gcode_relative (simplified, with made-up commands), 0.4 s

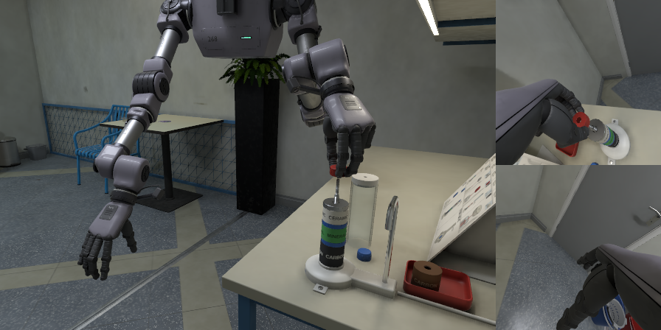R 618 -82 786, 0 0 -100, 100 0 0, 96, tips 15 -12 123, 26 105 124, 5 106 125, -16 106 122, -40 102 103. L 551 409 1052, 0 0 -100, -87 -50 0, 23, tips 15 -28 124, 22 -66 125, 5 -67 125, -12 -42 56, -28 -39 51. Base. Camera 1162 443 1226, -91 -32 -28, -33 94 0

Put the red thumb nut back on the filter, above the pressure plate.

T2 G91 G1 X0.6 Y0.6 Z-27.6 A0.0 B0.0 C-0.5 S9.0
